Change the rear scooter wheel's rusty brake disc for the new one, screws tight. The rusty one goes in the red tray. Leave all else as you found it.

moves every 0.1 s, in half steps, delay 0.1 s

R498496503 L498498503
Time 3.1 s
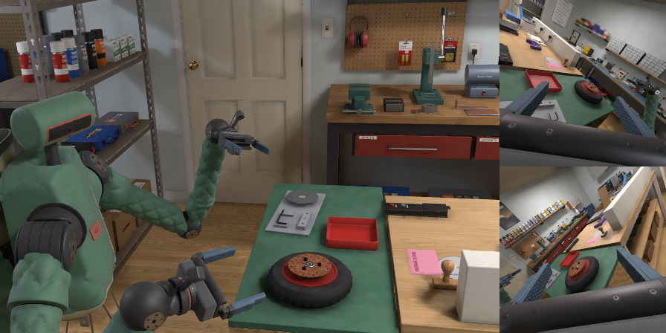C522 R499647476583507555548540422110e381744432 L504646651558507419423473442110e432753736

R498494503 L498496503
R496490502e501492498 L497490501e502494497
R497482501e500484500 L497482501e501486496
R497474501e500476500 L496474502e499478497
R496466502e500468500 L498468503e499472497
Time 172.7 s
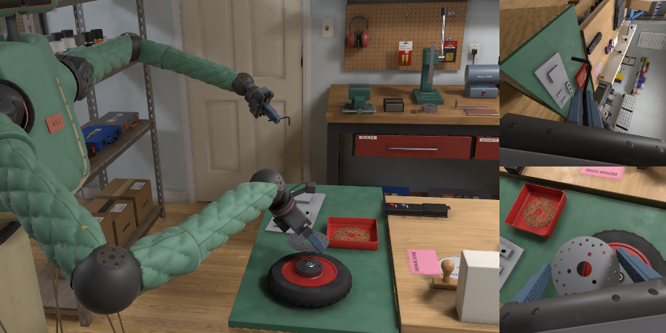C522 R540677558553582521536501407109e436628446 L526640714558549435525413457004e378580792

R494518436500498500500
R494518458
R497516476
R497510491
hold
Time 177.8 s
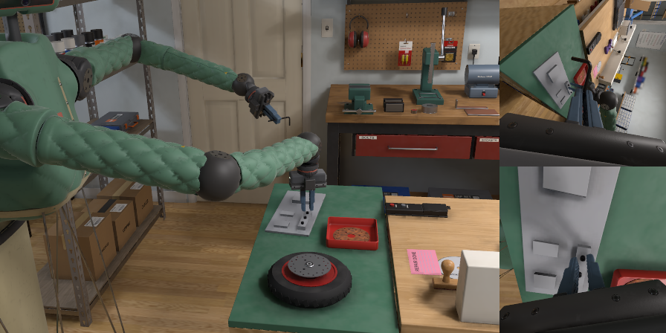C522 R545694639500600500599500511014e478616532 L526641714558548434525413458004e378581792

R497508498
R497510498
R498506499
R498504499
hold
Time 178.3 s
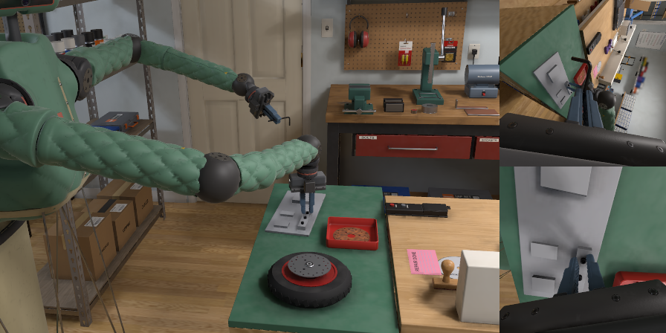C522 R545696639500600500599500511014e478618532 L526641714558548434525413458004e378581792

hold
R498496496500500500485
hold
hold
hold
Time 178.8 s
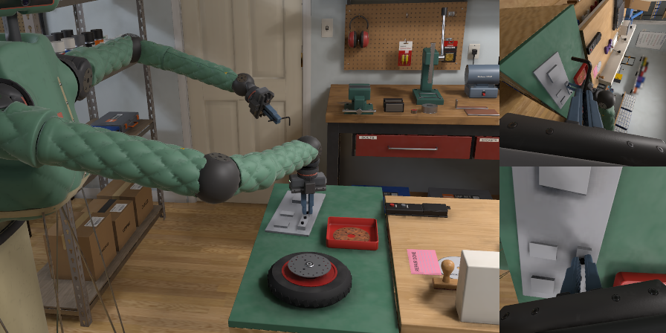C522 R545696639500600500599500511008e478618532 L526641714558548434525413458004e378581792

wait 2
R497488498
R497478498
R498466499
R498456496500498500500
R496444485500484500500 L482492505
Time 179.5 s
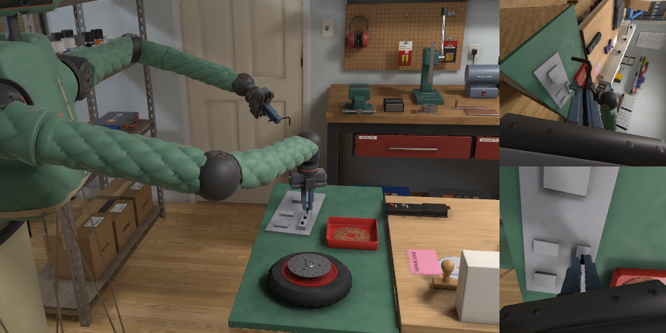C522 R545690639500600500599500512008e479615531 L527641714558548434525413458004e378581792

R492438468500468500500
R490440438500462500500
R488446413499462502500
R487458400499462502500
R486466395500462500500
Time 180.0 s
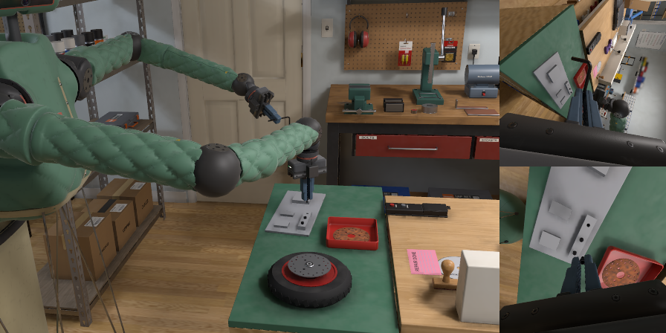C522 R543676621501600500590500544008e478606512 L526640714558548434525413458004e379579792

R484476394500462500500
R486480395499462502500
R484486394499462502500
R484490394500462500500
R484494391500462500500
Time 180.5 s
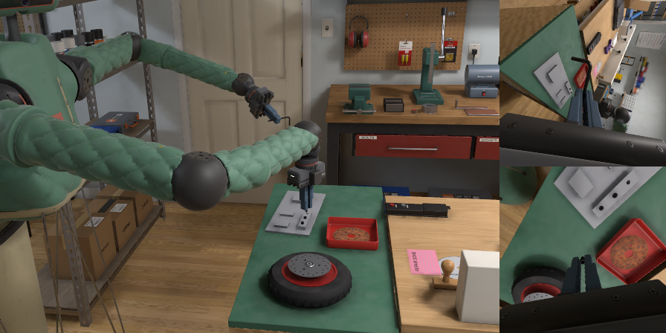C522 R539672592501600500568499573008e471601485 L526641714558548434525413458004e379579792

R485496392499462502500
R486500390499462502500
R486504395500462500500
R485510399500462500500
R487514407500462500500
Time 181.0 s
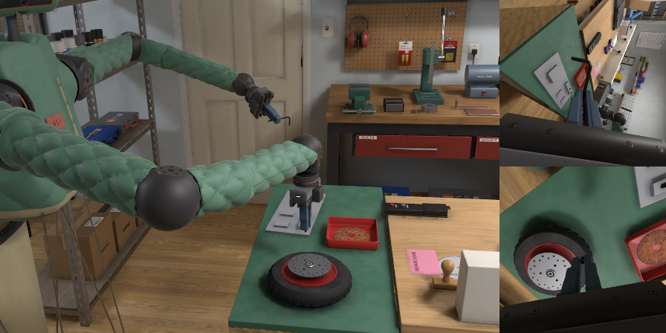C522 R536673564501600500538500593008e459600463 L526641714558548434525413458004e379580792

R489520423500462500500
R490524438500462500500
R493524464499462502500
R496522481499464502500
R497512493500478500500
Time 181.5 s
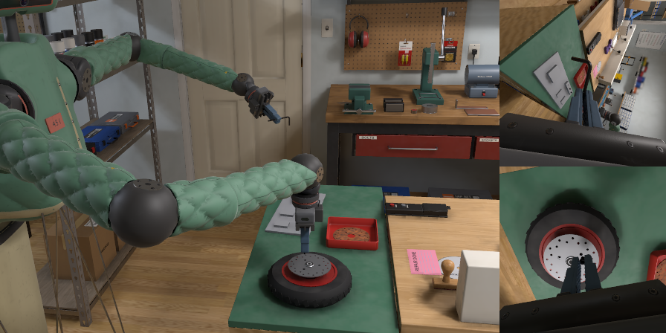C522 R534679550500600500506500600008e453601455 L526640714558548434525413458004e379580792

R498502496
hold
hold
hold
R499502497
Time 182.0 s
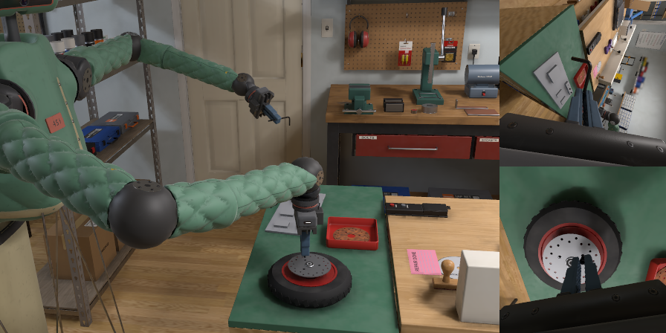C522 R534680550500600500499500600008e453601455 L526641714558548434525413458004e379580792

R499508497
R498508499
R498506499
R498506499
R497508498
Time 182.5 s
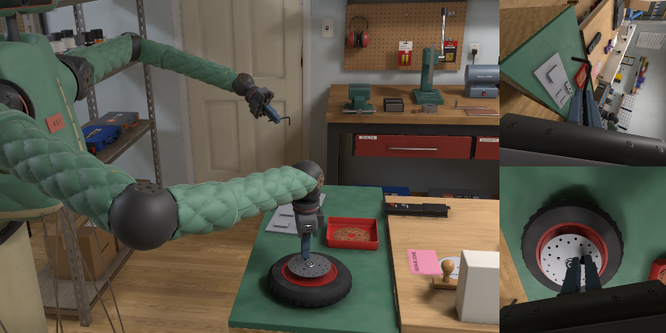C522 R535683550500600500500500600008e453603455 L526641714558548434525413458004e379580792

R497506498
R497504498501506498500
R498500499501544498500
R498500499500584500500
R498500499500602500500e507510512
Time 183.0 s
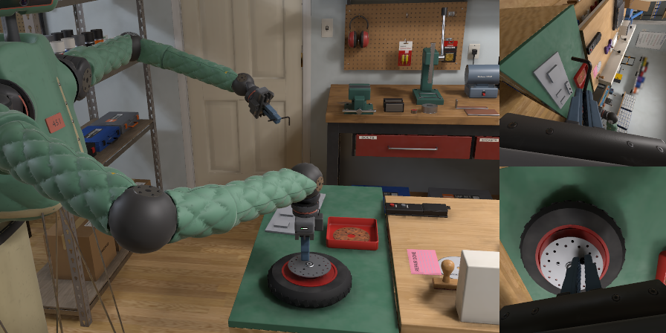C522 R535684550500600500522500597008e453604455 L526640714558548434525413458004e379580792

R498500499500602500500
R498500499500606500500
R498500499501604498500
R498500499501604498500
R498500499500606500500
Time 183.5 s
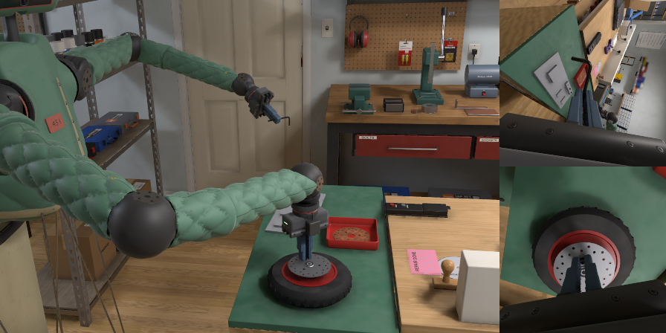C522 R534684550500600500593500537008e452606455 L526641714558548434525413458004e379580792

R498500499500606500500
R498500499501606498500
R498500499501604498500
R498500499501604498500e506518513
R498500499501604498500
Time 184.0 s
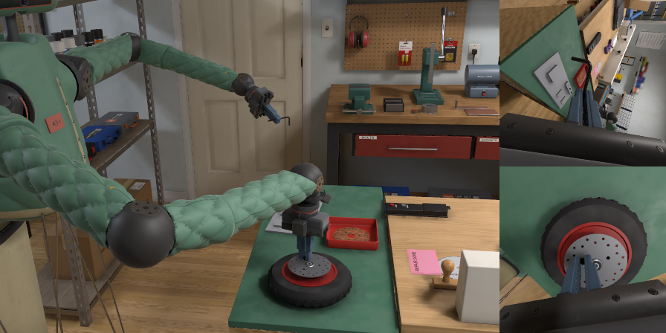C522 R534684550500600500582500443008e451611455 L526641714558548434525413458004e379580792

R498500499501606498500 L484494502
R498500499500606500500
R498500499500604500500
R498500499501606498500
R498500499501604498500e504518512
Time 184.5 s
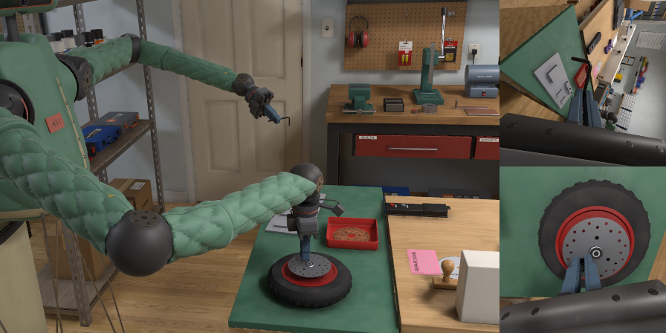C522 R534684550500600500497500400008e450616456 L526641714558548434525413458004e378581792

R499500497500602500500
R499500497502604501500
R499500497501606498500
R499500497501606498500
R499500497500604500500
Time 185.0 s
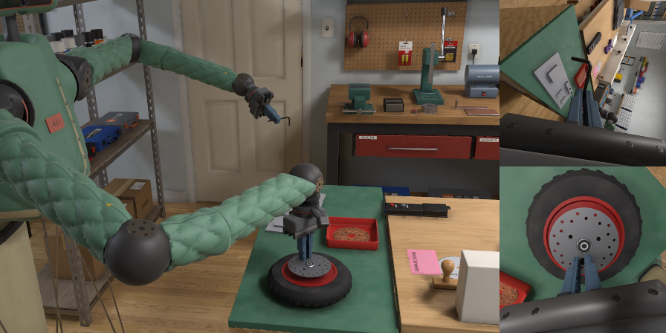C522 R534684550500600500416500446008e449621456 L526641714558548434525413458004e378581792

R499500497500604500500
R498500499500604500500e503522517
R498500499500598500500
R499500497500562500500
R499500497500520500500
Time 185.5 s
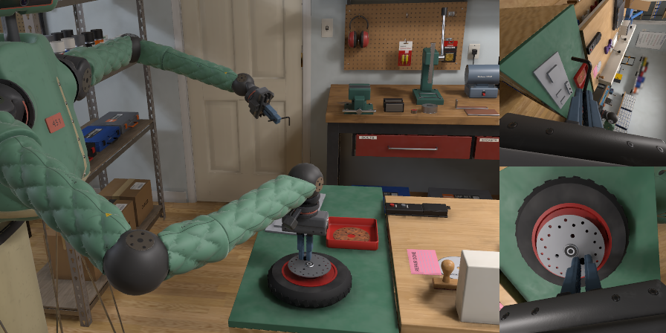C522 R534684550500600500406500535008e447627457 L526641714558548434525413458004e378581792

hold
hold
R499500497501500498510 L486492503
R499500497501500498507
hold
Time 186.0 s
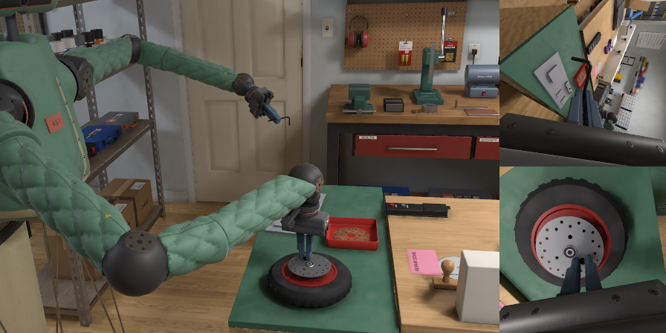C522 R535685550500600501408500538018e447627457 L526640714558548434525413458004e378582792

hold
R496496499500476500500
R496496499500430500500
R498496499498400499500
R498496499498390499500
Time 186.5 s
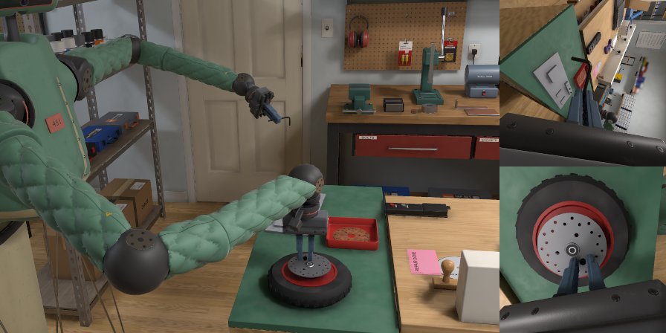C522 R535685550500600500400500495015e448625457 L527640714558548434525413458004e378582792

R497496498500390500500
R497496498500390500500
R497496498500390500500e514476507
R498496499500388500500 Le494520501
R499496497500390500500
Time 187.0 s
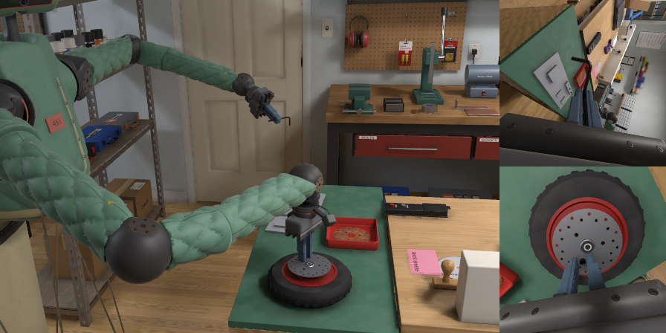C522 R535684550500600500446500416015e449619456 L527640714558548434525413458004e378582792

R497498498500392500500
R498494499500390500500
R498496499500390500500
R497498498500388500500
R497496498500392500500
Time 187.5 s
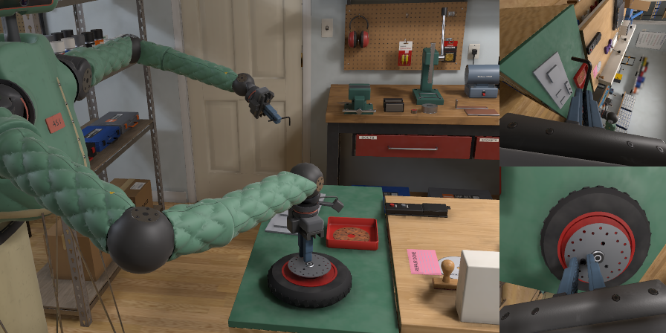C522 R535684550500600499545499411015e450614455 L527641714558548434525413458004e378582792

R497496498500388500500e512480508
R498496499500388500500
R499496497500392500500
R497498498500388500500
R497498498500388500500
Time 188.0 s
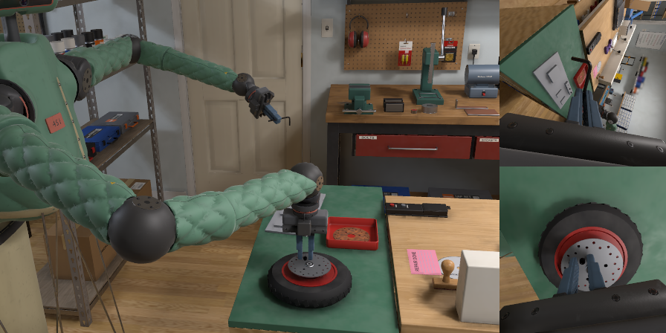C522 R535684550501600499600499494015e452609455 L527641714558548434525413458004e378582792

R498496499500388500500
R499494497500388500500
R497496498500390500500
R497496498500390500500
R498496499500392500500e514486514
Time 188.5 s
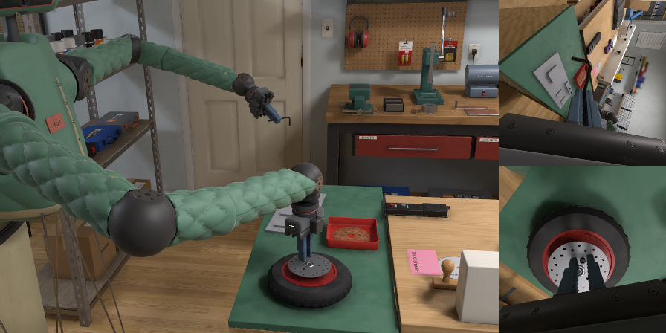C522 R534684550501600500546500589015e452605455 L527641714558548434525413458004e378582792

R498496499500392500500
R498496499500390500500
R497498498500412500500
R497498498500458500500
hold
